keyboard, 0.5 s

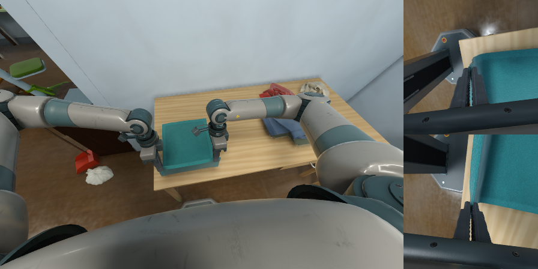R 67 597 247, 5 97 -26, -16 26 95, 4. L -190 598 202, 5 96 -27, -16 27 95, 6. Base. Head -9 57. Camera 1523, 0 84 54, 100 0 0

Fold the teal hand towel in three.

R> a7 f16 w43 k7 l1 x3 L> a8 f17 w43 k7 l1 z2
